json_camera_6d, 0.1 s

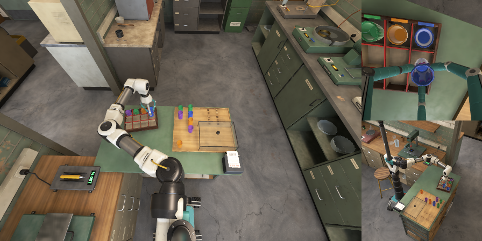R -248 -74 1182, 0 53 85, 97 20 -13, 36, tips 0 -24 198, 22 13 199, -21 12 199. Base. Head -88 58. Camera 1080, 0 -52 -85
{"arm": {"position": [-0.248, -0.074, 1.182], "rotation": [0.237, -0.827, 0.511, 0.972, 0.200, -0.127], "gripper": 0.036, "thumb": [0.000, -0.024, 0.198], "index": [0.022, 0.013, 0.199], "middle": [-0.021, 0.012, 0.199]}, "base": [0.000, 0.000, 0.000], "head": [-1.537, 1.013]}

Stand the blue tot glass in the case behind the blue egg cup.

{"arm": {"position": [-0.251, -0.073, 1.185], "rotation": [0.237, -0.828, 0.509, 0.972, 0.202, -0.123], "gripper": 0.022, "thumb": [0.000, -0.010, 0.194], "index": [0.001, 0.000, 0.192], "middle": [-0.003, 0.002, 0.192]}, "base": [0.000, 0.000, 0.000], "head": [-1.536, 1.013]}
